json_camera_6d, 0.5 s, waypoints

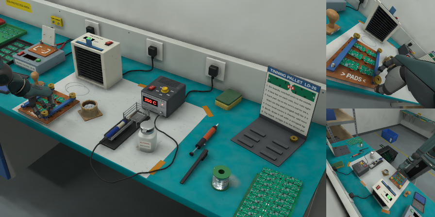R -424 12 1440, 0 80 60, 82 -34 46, 13, tips 6 27 125, 25 66 126, 7 45 70. Base. Camera 917, 0 -80 -60
{"arm": {"position": [-0.424, 0.012, 1.440], "rotation": [-0.578, -0.486, 0.656, 0.816, -0.344, 0.464], "gripper": 0.013, "thumb": [0.006, 0.027, 0.125], "index": [0.025, 0.066, 0.126], "middle": [0.007, 0.045, 0.070]}, "base": [0.000, 0.000, 0.000]}

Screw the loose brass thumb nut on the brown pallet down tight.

{"arm": {"position": [-0.423, 0.012, 1.440], "rotation": [-0.577, -0.485, 0.657, 0.817, -0.344, 0.463], "gripper": 0.000, "thumb": [0.009, 0.041, 0.124], "index": [0.024, 0.051, 0.123], "middle": [0.007, 0.045, 0.070]}, "base": [-0.001, 0.000, 0.000]}
